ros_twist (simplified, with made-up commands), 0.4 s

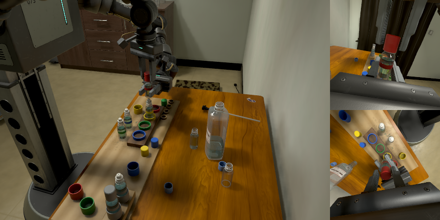R 491 -1 219, 0 0 -100, -92 40 0, 35. L 488 -19 160, -8 -100 5, -100 8 0, 29. Base. Camera 794 -728 590, -26 79 -55, 95 31 -2

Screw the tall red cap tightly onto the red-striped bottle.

right_twist: {linear: {x: -0.001, y: 0.000, z: -0.002}, angular: {x: 0.00, y: -0.01, z: 0.77}}
right_gripper: {position: 0.010}
left_twist: {linear: {x: 0.000, y: 0.000, z: 0.000}, angular: {x: 0.00, y: 0.00, z: 0.00}}
left_gripper: {position: 0.019}
cmd_vel: {linear: {x: 0.000, y: 0.000}, angular: {z: 0.000}}
